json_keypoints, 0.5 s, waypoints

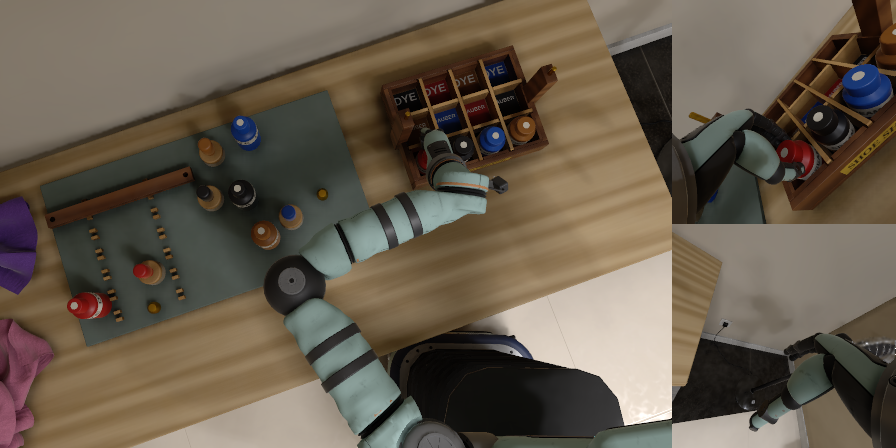R 419 -405 1052, 0 0 -100, 96 -30 0, 81, tips 13 -10 103, 18 89 104, 3 90 105. L 579 183 873, 2 0 -100, -96 -28 -2, 28, tips 14 -19 104, 17 -59 105, 4 -59 105. Base. Camera 315 356 1978, 12 0 -99, 1 -100 0
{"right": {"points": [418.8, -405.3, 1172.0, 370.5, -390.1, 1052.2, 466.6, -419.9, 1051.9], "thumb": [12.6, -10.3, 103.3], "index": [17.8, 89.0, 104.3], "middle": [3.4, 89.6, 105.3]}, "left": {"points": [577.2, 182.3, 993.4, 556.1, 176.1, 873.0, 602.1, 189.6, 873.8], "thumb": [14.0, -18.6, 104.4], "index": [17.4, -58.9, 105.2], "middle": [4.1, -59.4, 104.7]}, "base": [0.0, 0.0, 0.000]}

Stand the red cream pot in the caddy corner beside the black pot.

{"right": {"points": [418.7, -405.5, 1172.0, 370.4, -390.2, 1052.2, 466.5, -420.0, 1051.9]}, "left": {"points": [577.2, 181.7, 993.1, 549.1, 173.4, 872.5, 609.3, 191.0, 873.6], "thumb": [13.8, -10.8, 104.5], "index": [17.6, -67.4, 105.4], "middle": [4.1, -67.2, 104.9]}, "base": [0.2, 0.0, 0.000]}
